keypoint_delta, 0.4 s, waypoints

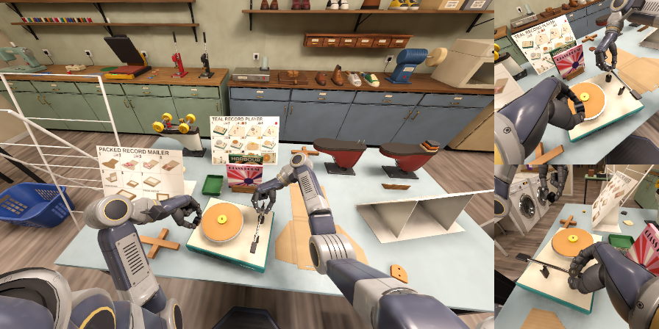R 60 584 355, -15 82 -55, -97 -1 25, 16, tips 15 30 125, 24 61 126, 6 61 125, -10 43 56, -22 42 51. L -166 499 263, 40 91 -14, -31 -1 -95, 9, tips 15 -31 124, 15 -65 125, 7 -45 63, -10 -43 55, -22 -42 50. Base. Camera 737, 0 69 73, 100 0 0

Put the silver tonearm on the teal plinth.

R500510501486498502515498495t504523493i497485494m500491496r500500500l500500500 L500500500503499508497499491t502483495i503517494m500500501r500500500l501500500 B500500500
